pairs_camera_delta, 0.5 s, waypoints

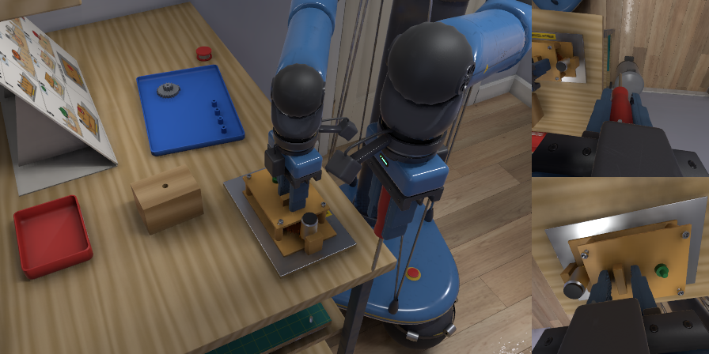R 45 33 881, 0 70 72, -45 -64 62, 30. L 151 51 632, -1 70 71, 34 67 -66, 27. Base. Camera 723, 0 -70 -72

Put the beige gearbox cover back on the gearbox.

R: position x=-5 y=-28 z=-14 rotation rx=-0.4 ry=+0.1 rz=-0.2 | L: position x=-8 y=-6 z=+8 grip=-26 | base forward=+0 left=+0 turn_left=+0.0
